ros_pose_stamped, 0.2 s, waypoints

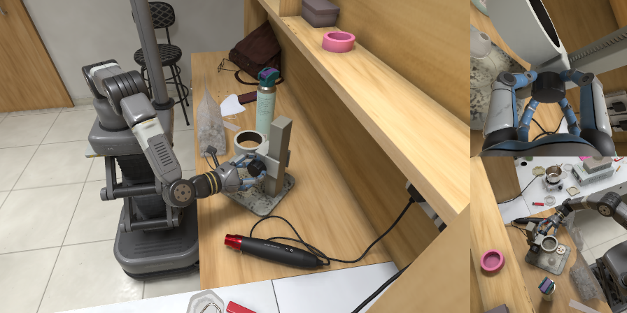R 354 431 144, -39 90 -19, 87 43 24, 47, tips 0 -32 123, 31 0 123, 0 28 123, -28 0 123. Camera 860 313 674, -73 9 -68, 14 99 -2
pose: {position: {x: 0.3542, y: 0.4307, z: 0.1436}, orientation: {x: -0.340, y: -0.693, z: -0.410, w: 0.486}}
gripper: {position: 0.0468}
thumb: {thumb_x: 0.0000, thumb_y: -0.0321, thumb_z: 0.1226}
index: {index_x: 0.0312, index_y: 0.0000, index_z: 0.1228}
middle: {middle_x: 0.0000, middle_y: 0.0281, middle_z: 0.1229}
ring: {ring_x: -0.0284, ring_y: 0.0000, ring_z: 0.1228}

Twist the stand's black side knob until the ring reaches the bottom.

pose: {position: {x: 0.3543, y: 0.4306, z: 0.1396}, orientation: {x: -0.241, y: -0.696, z: -0.515, w: 0.439}}
gripper: {position: 0.0318}
thumb: {thumb_x: 0.0000, thumb_y: -0.0190, thumb_z: 0.1182}
index: {index_x: 0.0108, index_y: 0.0000, index_z: 0.1151}
middle: {middle_x: 0.0000, middle_y: 0.0084, middle_z: 0.1145}
ring: {ring_x: -0.0088, ring_y: 0.0000, ring_z: 0.1147}
